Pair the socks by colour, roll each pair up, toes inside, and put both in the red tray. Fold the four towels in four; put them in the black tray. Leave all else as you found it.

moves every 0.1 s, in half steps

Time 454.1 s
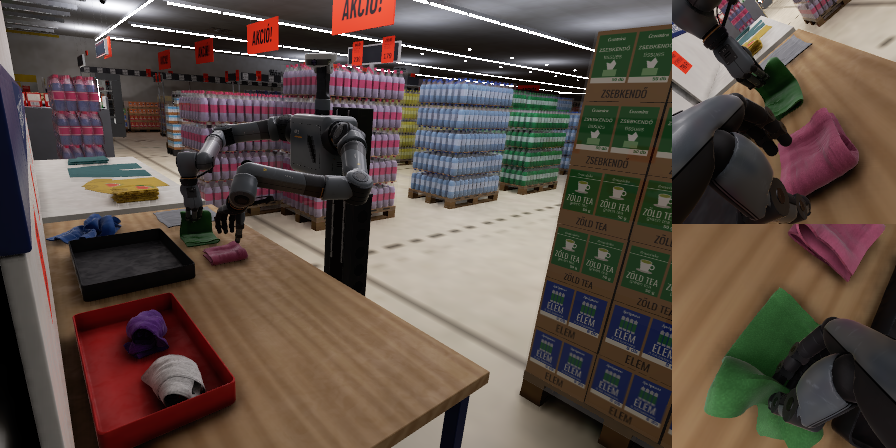C517 R361613629471582549541557429005t517538623i525558624m506559624r487554621e371540707 L417605557490599514558517420055t517489623i527418625m506417625r484417621e517564559

R515508477512498509500
R515510477512500509500
R515512479513500507500
R509508486
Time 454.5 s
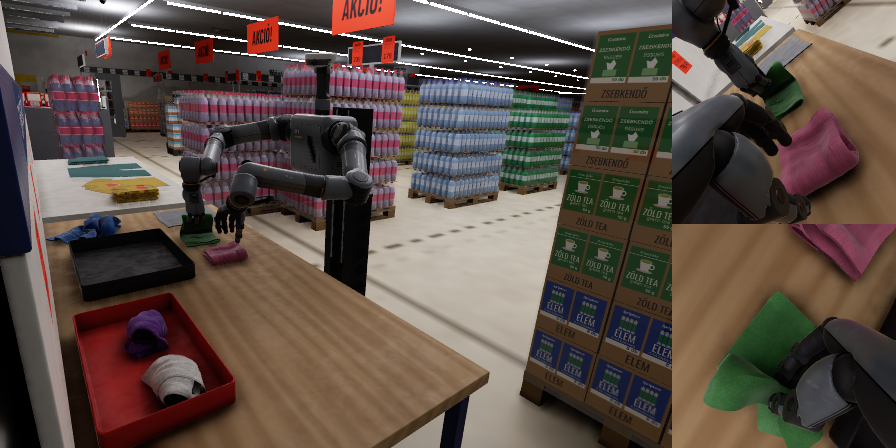C517 R364615624467575557538566435005t517537623i524558624m506559624r487553621e373541697 L417605557490599514558517420055t517489623i527418625m506417625r484417621e517564559

hold
hold
hold
hold
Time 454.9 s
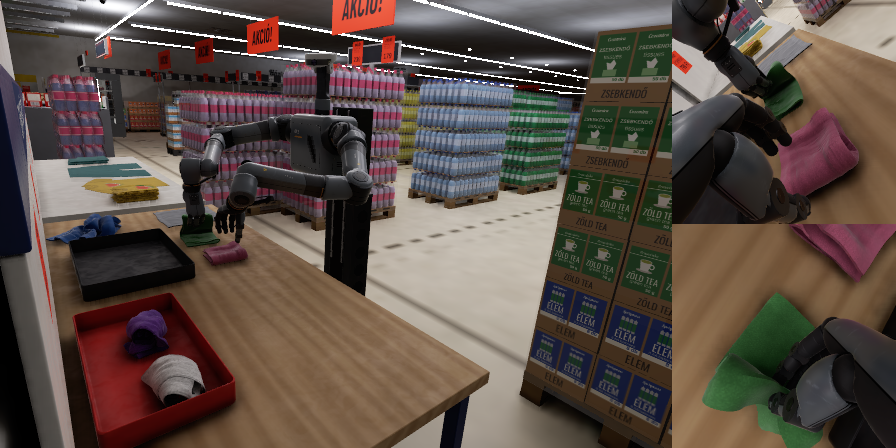C517 R364615624466575557538567436004t517537623i524558624m506559624r487553621e373542696 L417605557490599514558517420055t517489623i527418625m506417625r484417621e517564559

hold
hold
hold
R496498507496500497500
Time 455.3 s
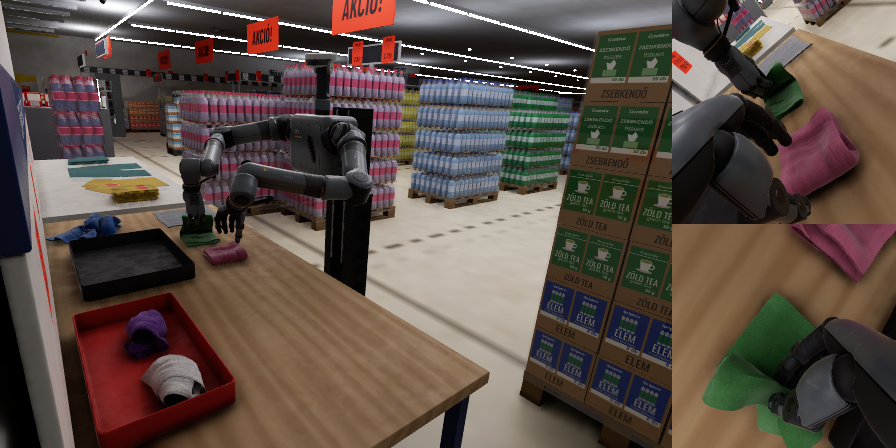C517 R364615624466575557538567436004t517537623i524558624m506559624r487553621e373542697 L417605557490599514558517420055t517489623i527418625m506417625r484417621e517564559

R490496516491500494500
R488494520487500493500
R490494520487500493500
R490496520488500491500
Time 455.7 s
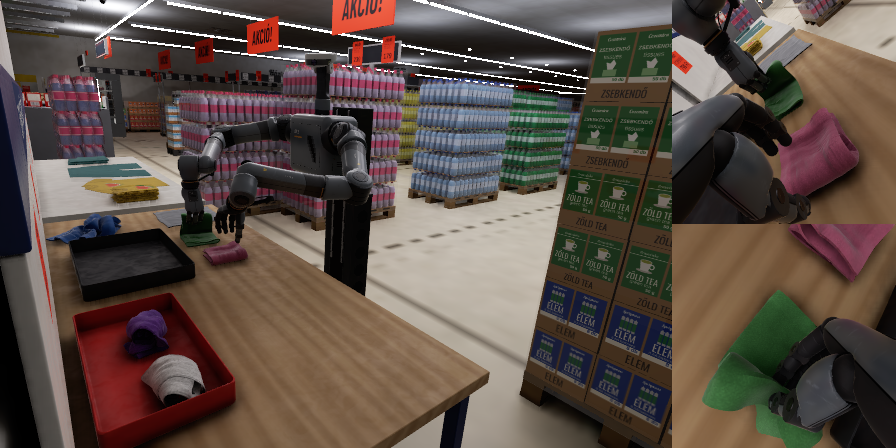C517 R362615627470580551541559431004t517538623i525558624m506559624r487553621e372541704 L417605557490599514558517420055t517489623i527418625m506417625r484417621e517564559

R488498518486500491500
R488498518486500491500e499492545
R489498522486500491500e499490543
R487496522484500490500
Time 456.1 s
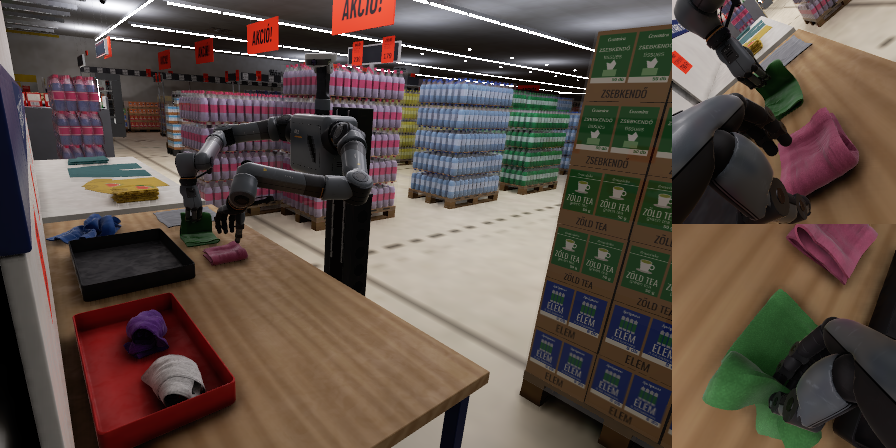C517 R359614631475588542545548425004t517538622i525559624m506559624r487553621e371540714 L417605557490598514558517420055t517489623i527418625m506417625r484417621e517564559

R487498522484500490500
R487502522484502490500t501512496
R487506522482502488500
R487508522480500488500
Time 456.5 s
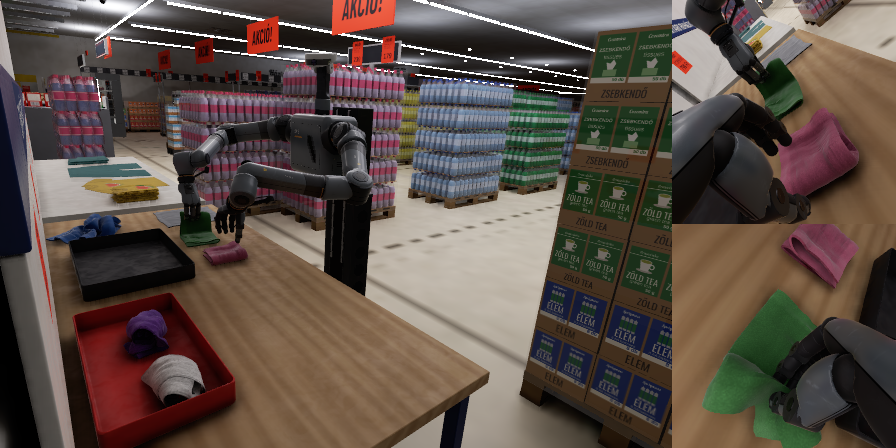C517 R357615635483594530547534419004t517539622i525559625m506560625r487553621e373540723 L417605557490598514558517420055t517489623i527418625m506417625r484417621e517564559

R487512524478500487500
R487516526478500487500i499491497
R487518524480500488500
R487520522482500490500m500494498
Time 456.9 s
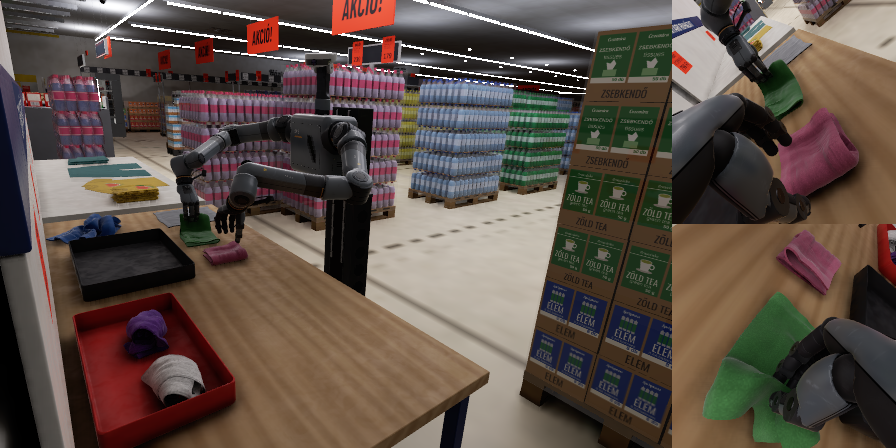C517 R354618640492599514550516415004t517539622i525560625m506560625r487553621e375542732 L417605557490599514558517420055t517489623i527418625m506417625r484417621e517564559

R487520522482500490500
R487520522484500490500
R488522520486500491500
R490522518488500491500
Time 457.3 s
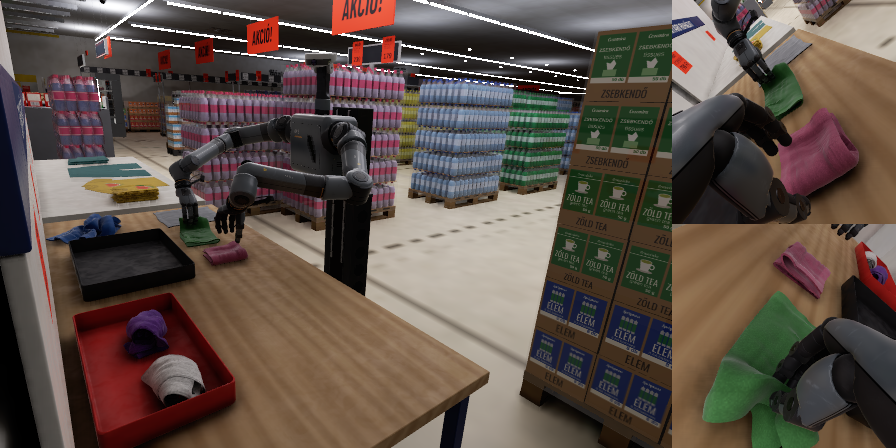C517 R352623644499600501551502414004t517540622i525560625m506560625r487553621e377545736 L417605557490599514558517420055t517489623i527418625m506417625r484417621e517564559

R490522518487500493500
R490518516491500494500
R493512513495500497500t501509497
R496506507t501507498i499492498m500495498
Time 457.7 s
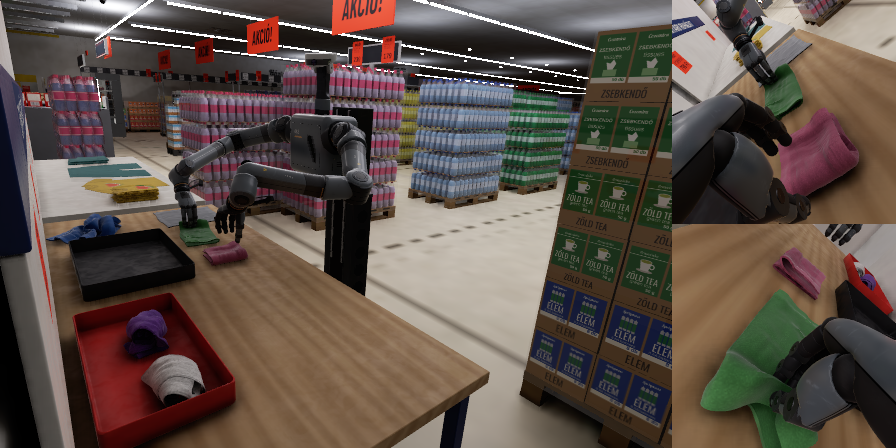C517 R350627647503600494551494414004t517540622i525560625m506560625r487553621e378548738 L417605557490599514558517420055t517489623i527418625m506417625r484417621e517564559

R497502504t501506498
R497500504t500503499i500494498m500496498r500502500
Rt500498501i500498499m500499499r500505500
R499498504t500491501i500504499m500504499r499509500
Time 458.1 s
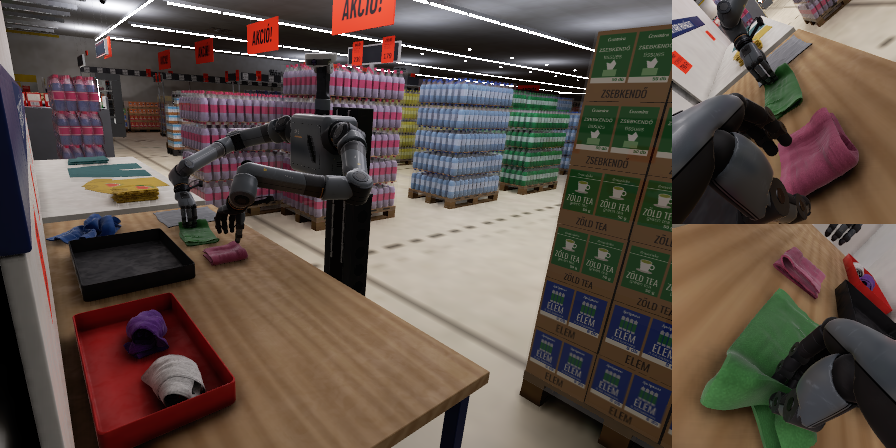C517 R349627648503600494551493414005t517538623i525559625m506560625r487555621e379548738 L417605557490599514558517420055t517489623i527418625m506417625r484417621e517564559

Rt500494501i500502500m500501499r499507500
R500498502t500489501i501508500m500507500r499509500
Rt500496500i500502500m500502500r500503500
R500498502t500493500i501507500m500507500r499507500
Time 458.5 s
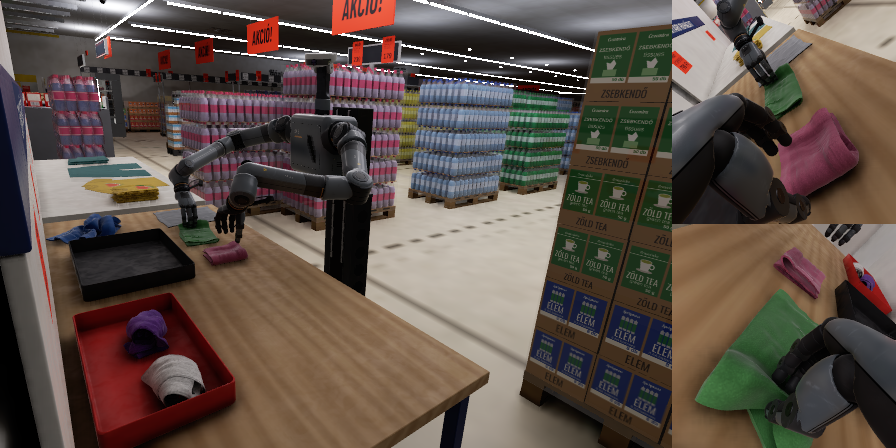C517 R349627649503600494551493414020t517528624i525565625m506565625r486565621e379548739 L417605557490599514558517420055t517489623i527418625m506417625r484417621e517564559

Rt500495500m500505500
R500500502t500496500r500505500
hold
hold
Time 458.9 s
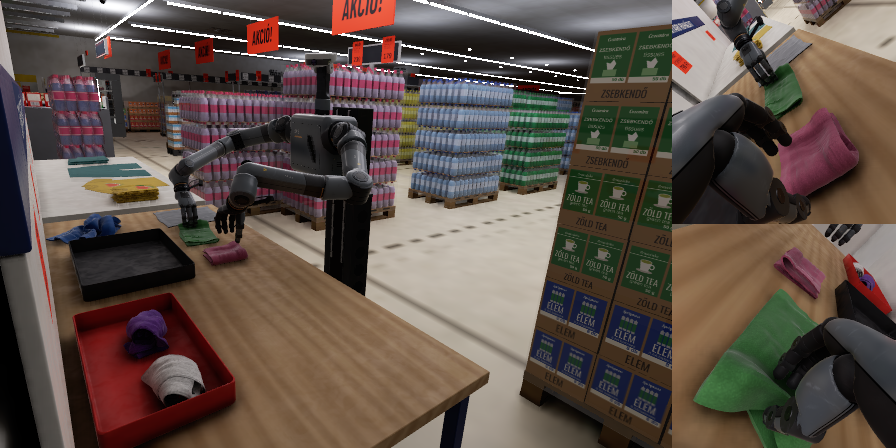C517 R349627649503600494551494414029t517524624i526570625m506570625r485570621e379548739 L417605557490599514558517420055t517489623i527418625m506417625r484417621e517564559

Rt500498500i500502500m500502500r500502500
R500498500t500497500i500503500m500503500r500503500
R500496500t500498500i500502500m500502500r500502500
R500492502t500495500i500505500m500505500r500505500
R500492502502500500500t500498500i500502500m500502500r500502500
